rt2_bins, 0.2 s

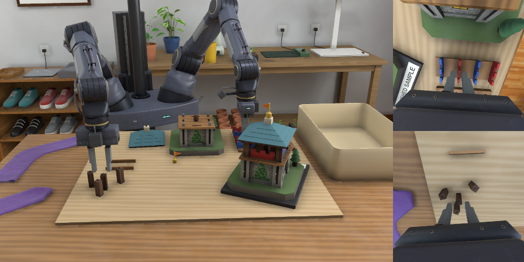R 661 -282 83, 8 -2 -100, 30 95 0, 31. L 547 242 61, 0 1 -100, -94 35 0, 16. Base. Camera 1653 -374 588, -86 33 -38, 37 93 -2

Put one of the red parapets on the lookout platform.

0 128 128 128 128 128 128 183 126 129 120 127 127 128 218 128 128 128
